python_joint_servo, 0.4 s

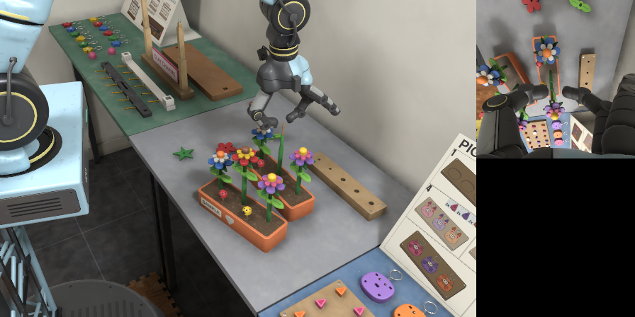R joints -19 24 -12 122 10 31 -9, 608 89 193, 7 2 -100, 98 16 7, 22, tips 0 -24 158, 30 122 160, 0 21 160, -30 124 157. Torso joints 497. Camera 276 -736 794, 21 75 -63, 97 -25 2
arm.servo_j([-0.330, 0.420, -0.201, 2.129, 0.173, 0.534, -0.162])
arm.gripper.move(0.022)
arm.move_thumb(0.000, -0.024, 0.158)
arm.move_index(0.030, 0.122, 0.160)
arm.move_middle(0.000, 0.021, 0.160)
arm.move_ring(-0.030, 0.124, 0.157)
torso.move(0.497)

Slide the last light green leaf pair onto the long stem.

arm.servo_j([-0.308, 0.454, -0.107, 2.073, 0.128, 0.570, -0.352])
arm.move_index(0.030, 0.126, 0.156)
arm.move_ring(-0.030, 0.125, 0.157)
